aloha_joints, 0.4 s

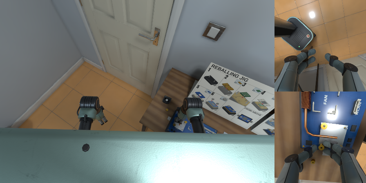R joints -13 4 94 4 -81 -159, 335 -261 48, 0 0 -100, -93 36 0, 15, tips 0 -17 145, 12 15 146, -12 16 146. L joints -18 -3 104 -4 -88 -140, 307 231 82, -3 3 -100, 77 64 -1, 24, tips 0 21 145, 12 -20 147, -12 -20 146. Torso joints 932. Base. Camera 113 1 872, 44 1 -90, 3 -100 0
[-0.311, -0.046, 1.816, -0.070, -1.537, -2.452, 0.19, 0.000, 0.021, 0.145, 0.012, -0.020, 0.147, -0.012, -0.020, 0.146, -0.228, 0.072, 1.639, 0.071, -1.410, -2.772, 0.12, 0.000, -0.017, 0.145, 0.012, 0.015, 0.146, -0.012, 0.016, 0.146, 0.932, 0.000, 0.000, 0.000]

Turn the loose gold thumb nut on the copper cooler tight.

[-0.311, -0.046, 1.816, -0.070, -1.537, -2.452, 0.19, 0.000, 0.021, 0.145, 0.012, -0.020, 0.147, -0.012, -0.020, 0.147, -0.233, 0.070, 1.641, 0.070, -1.400, -2.920, 0.08, 0.000, -0.014, 0.145, 0.012, 0.012, 0.146, -0.012, 0.012, 0.146, 0.932, 0.000, 0.000, 0.000]
